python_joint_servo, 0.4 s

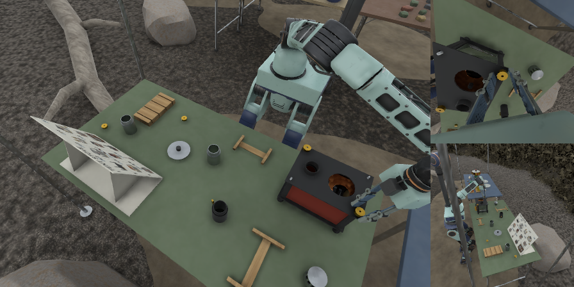R joints -22 63 57 73 -61 80 -45, 447 429 190, 13 -17 -98, 79 61 0, 37. Torso joints 356. Base. Camera 905 207 866, -50 -33 -80, -54 84 0
arm.servo_j([-0.385, 1.098, 0.992, 1.266, -1.070, 1.389, -0.791])
arm.gripper.move(0.037)
torso.move(0.356)
base.move(0.000, 0.000, 0.000)

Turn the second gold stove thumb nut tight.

arm.servo_j([-0.231, 1.121, 1.096, 1.321, -1.001, 1.286, -0.869])
